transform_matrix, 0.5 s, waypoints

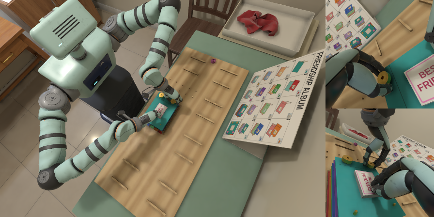R 511 -24 866, 0 48 -88, 62 69 38, 0, tips 12 36 103, 19 42 105, 3 41 104. L 546 76 860, -1 -1 -100, -98 -18 1, 27, tips 13 -19 104, 17 -59 106, 4 -59 106. Base. Camera 739 -164 1551, -29 24 -93, 84 53 -13
right matrix: -0.784 0.621 0.002 0.511 0.546 0.687 0.480 -0.024 0.296 0.377 -0.877 0.866; gripper: 0.000; thumb: 0.012 0.036 0.103; index: 0.019 0.042 0.105; middle: 0.003 0.041 0.104
left matrix: 0.180 -0.984 -0.008 0.546 -0.984 -0.180 -0.013 0.076 0.011 0.010 -1.000 0.860; gripper: 0.027; thumb: 0.013 -0.019 0.104; index: 0.017 -0.059 0.106; middle: 0.004 -0.059 0.106
base: 0.000 0.000 0.000

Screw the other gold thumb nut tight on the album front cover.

right matrix: -0.782 0.623 0.000 0.511 0.547 0.686 0.480 -0.024 0.299 0.375 -0.877 0.863; thumb: 0.012 0.038 0.102; index: 0.018 0.039 0.104; middle: 0.003 0.040 0.105
left matrix: 0.408 -0.913 0.002 0.547 -0.913 -0.408 0.000 0.076 0.001 -0.002 -1.000 0.860; gripper: 0.007; thumb: 0.013 -0.026 0.104; index: 0.018 -0.052 0.105; middle: 0.004 -0.055 0.104
